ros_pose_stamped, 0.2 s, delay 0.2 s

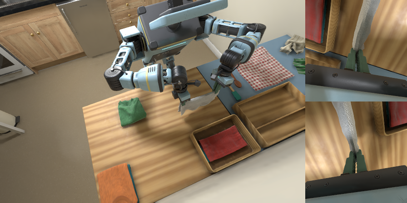R 547 -117 979, 22 12 -97, 98 -3 21, 6. L 549 93 980, 21 -15 -97, -98 -4 -20, 6. Base. Camera 847 -376 1704, -45 13 -88, 36 93 -5
right_pose: {position: {x: 0.5466, y: -0.1170, z: 0.9789}, orientation: {x: 0.708, y: 0.695, z: 0.119, w: 0.033}}
right_gripper: {position: 0.0055}
left_pose: {position: {x: 0.5489, y: 0.0930, z: 0.9795}, orientation: {x: -0.711, y: 0.691, z: -0.129, w: 0.017}}
left_gripper: {position: 0.0057}
base: {forward: 0.0000, left: 0.0000, turn_left: 0.000}

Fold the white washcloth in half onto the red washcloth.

right_pose: {position: {x: 0.5934, y: -0.0990, z: 1.0115}, orientation: {x: 0.703, y: 0.685, z: 0.173, w: 0.087}}
right_gripper: {position: 0.0070}
left_pose: {position: {x: 0.5966, y: 0.1114, z: 1.0122}, orientation: {x: -0.707, y: 0.679, z: -0.183, w: 0.071}}
left_gripper: {position: 0.0072}
base: {forward: -0.0001, left: -0.0001, turn_left: 0.000}
